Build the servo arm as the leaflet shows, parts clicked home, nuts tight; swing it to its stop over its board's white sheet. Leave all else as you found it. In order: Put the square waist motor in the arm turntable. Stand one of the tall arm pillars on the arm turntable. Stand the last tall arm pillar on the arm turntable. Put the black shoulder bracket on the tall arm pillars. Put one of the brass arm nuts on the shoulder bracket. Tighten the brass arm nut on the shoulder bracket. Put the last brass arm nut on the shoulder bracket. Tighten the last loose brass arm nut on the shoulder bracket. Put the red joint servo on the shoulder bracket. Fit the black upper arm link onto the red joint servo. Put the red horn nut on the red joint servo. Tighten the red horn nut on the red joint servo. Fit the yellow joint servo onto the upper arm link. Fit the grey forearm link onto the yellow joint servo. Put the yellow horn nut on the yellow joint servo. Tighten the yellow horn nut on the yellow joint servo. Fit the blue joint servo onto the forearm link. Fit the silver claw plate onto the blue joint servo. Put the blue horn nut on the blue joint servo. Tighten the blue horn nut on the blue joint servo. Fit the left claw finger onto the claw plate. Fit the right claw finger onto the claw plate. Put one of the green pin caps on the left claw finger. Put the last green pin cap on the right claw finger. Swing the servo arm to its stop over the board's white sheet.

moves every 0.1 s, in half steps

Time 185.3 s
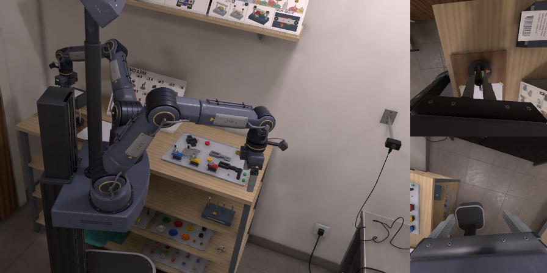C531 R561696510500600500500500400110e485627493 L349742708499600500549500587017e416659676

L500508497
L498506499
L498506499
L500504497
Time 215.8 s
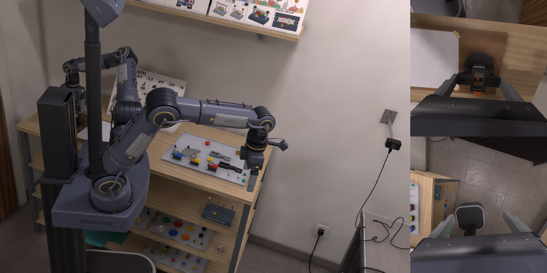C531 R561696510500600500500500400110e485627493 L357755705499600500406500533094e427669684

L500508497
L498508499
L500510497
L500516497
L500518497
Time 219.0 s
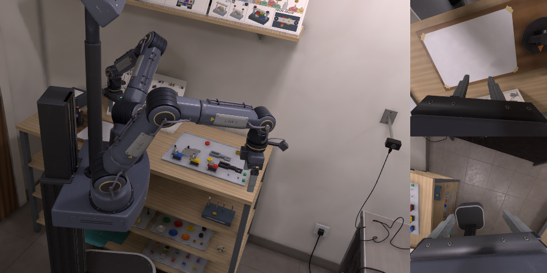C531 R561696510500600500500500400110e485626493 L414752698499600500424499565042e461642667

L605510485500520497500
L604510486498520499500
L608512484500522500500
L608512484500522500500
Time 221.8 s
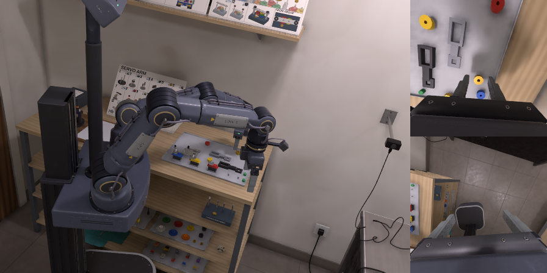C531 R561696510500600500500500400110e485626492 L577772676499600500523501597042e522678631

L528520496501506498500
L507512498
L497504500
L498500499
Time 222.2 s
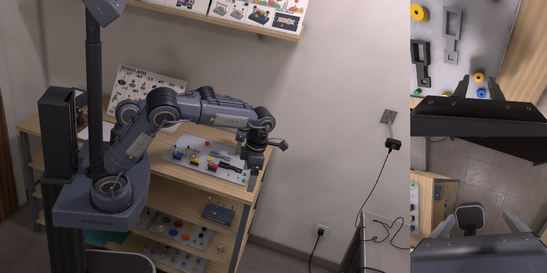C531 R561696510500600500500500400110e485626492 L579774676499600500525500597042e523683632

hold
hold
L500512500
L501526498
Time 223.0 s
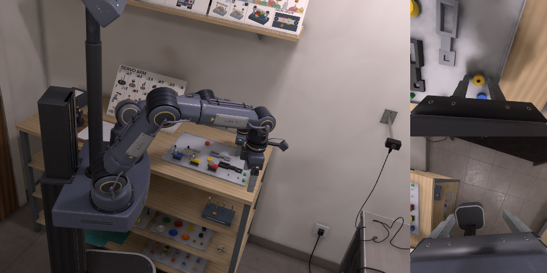C531 R561696510500600500500500400110e485626492 L580780676500600500525500597042e523687633

L498498499500500500472
hold
hold
hold
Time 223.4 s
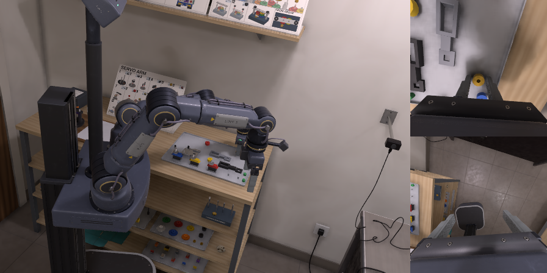C531 R561696510500600500500500400110e485626492 L580780676499600500525500597034e523688633

hold
hold
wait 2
L498494499
L496486499
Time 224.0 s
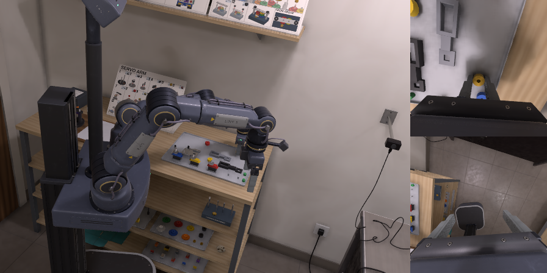C531 R561696510500600500500500400110e485626492 L580779676499600500525500597026e523688633

L490466500500498500500
L479450501500494500500
L451456505500486500500e491438483
L420474509500480500500e486432479
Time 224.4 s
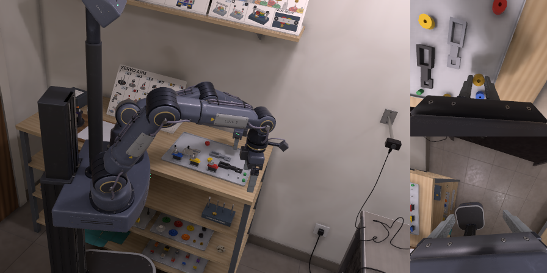C531 R561696510500600500500500400110e485626492 L572772677500600500517500598026e522678631

L400484512500474500500
L393484511500472500500
L392484513500472500500
L386484514499470502500
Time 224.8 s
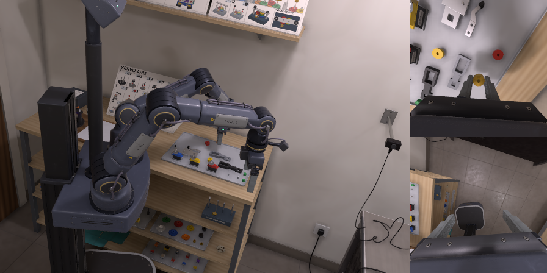C531 R561696510500600500500500400110e485626492 L552769680500600500499500600026e516662629

L387484512499470502500
L390486512500470500500
L389486513502470501500
L389484513500470503500
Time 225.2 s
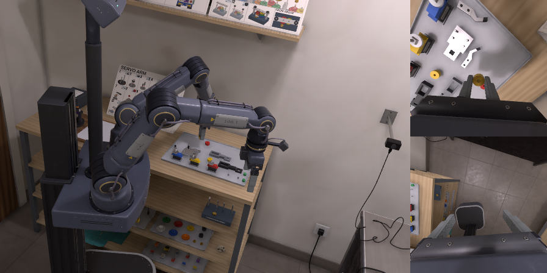C531 R561696510500600500500500400110e485626492 L526766683500600500474500597026e508651632

L389484513499470502500
L389486513500472500500
L391486515500472500500
L395484513500470500500
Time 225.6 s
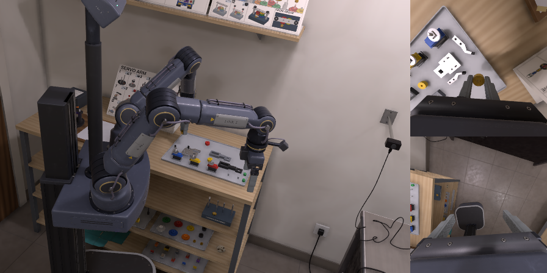C531 R561696510500600500500500400110e485626492 L502763687500600500453500588026e499643637

L392486513500470500500
L387486512500470500500
L389486513499472502500
L392484513499472502500
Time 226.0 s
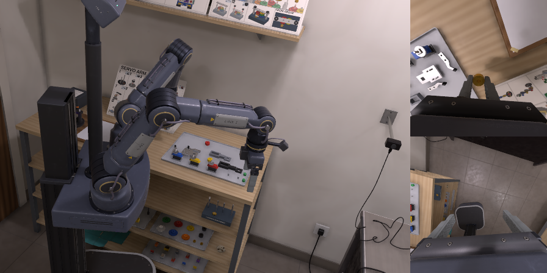C531 R561696510500600500500500400110e485627492 L478760690500600500435500576026e489639644

L392486513500472500500
L392486513502472501500
L392486513502470501500
L389484513500470500500
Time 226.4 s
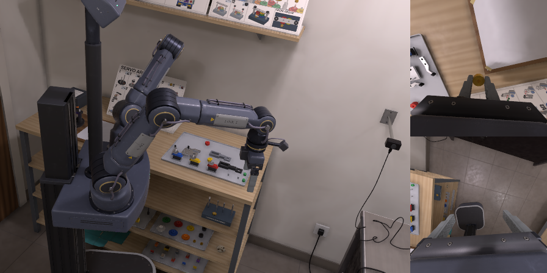C531 R561696510500600500500500400110e485627492 L454757693500600500419500559026e480637651

L387486512500470500500
L391486515500470500500
L392486513499472502500
L392484513499472502500
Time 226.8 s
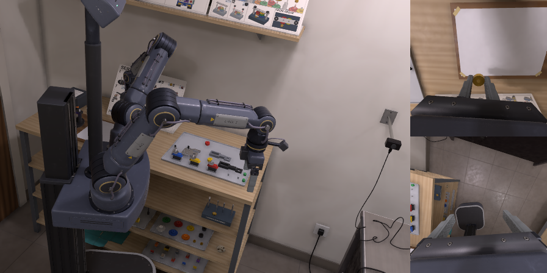C531 R561696510500600500500500400110e485627493 L431754696500600499408500540026e472639659

L389484513500470500500
L389486513502470501500
L387486512502470501500
L390486512500472500500
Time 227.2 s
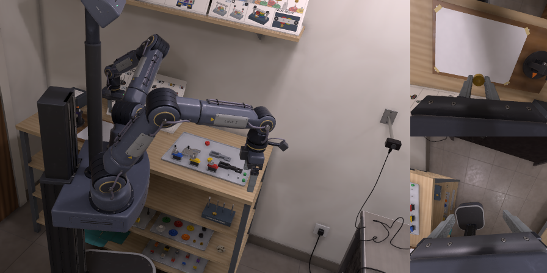C531 R561696510500600500500500400110e485627493 L407751700500600500402500518026e463645669

L389486513500470500500
L390486512502470501500
L390486512502472501500
L392486513502472501500
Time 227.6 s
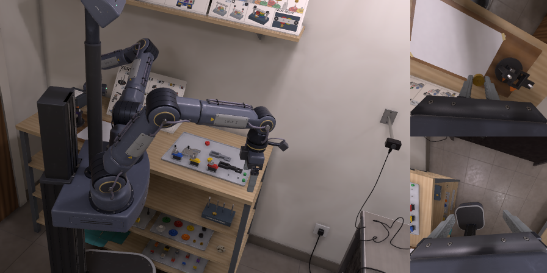C531 R561696510500600500500500400110e485627493 L383749703500600500400500497026e451654678

L390486512500470500500
L387486512500470500500
L392492513502472501500
L395496513502472501500e415556513
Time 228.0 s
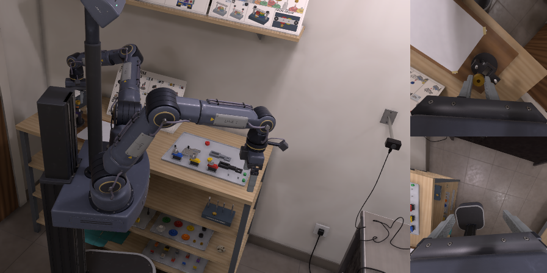C531 R561696510500600500500500400110e485627493 L360747706500600499403500474026e433665683

L416508508502478501500e426552508
L439516504502484501500
L468516503
L490512500502498501500
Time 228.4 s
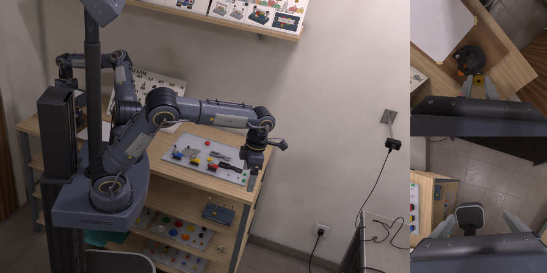C531 R561696510500600500500500400110e485627493 L348750708500600500406500465026e421674684

hold
hold
hold
L500500500
L500502500
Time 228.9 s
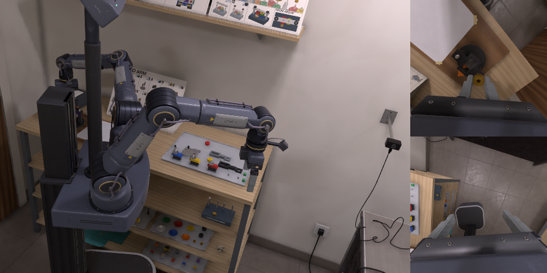C531 R561696510500600500500500400110e485627493 L349750708499600500406499465026e421674685

L501506498
L501506498
L498506499
L498506499
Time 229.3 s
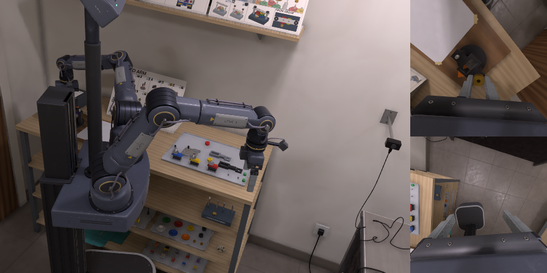C531 R561696510500600500500500400110e485627493 L349752708499600500406499465026e421675685

L500506497
L500504497
L500504497
L500504497
